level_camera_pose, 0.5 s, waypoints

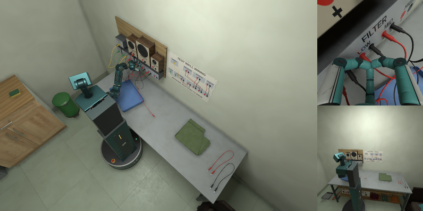R -198 1330 1253, 71 69 18, -31 53 -79, 2, tips 0 -7 133, 9 5 137, -9 5 137. Base. Camera 1620, 0 86 52, 100 0 0
R450833563571569518469553421002t500500500i500500500m500500500 B500500500

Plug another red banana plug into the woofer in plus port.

R441824560571568518469554422022t500489503i508505500m492504499
